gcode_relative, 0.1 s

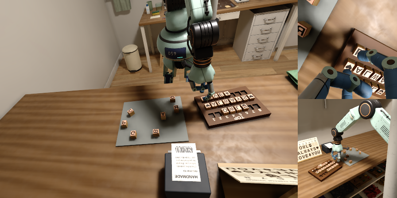R 532 207 898, 0 2 -100, -40 92 2, 38, tips 0 28 102, 25 14 147, -21 12 147. Camera 1024 230 1356, -64 -35 -68, -32 93 -17

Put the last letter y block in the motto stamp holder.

G91 G1 X13.0 Y-20.4 Z1.8
M100 (middle) -0.4 1.3 -0.7
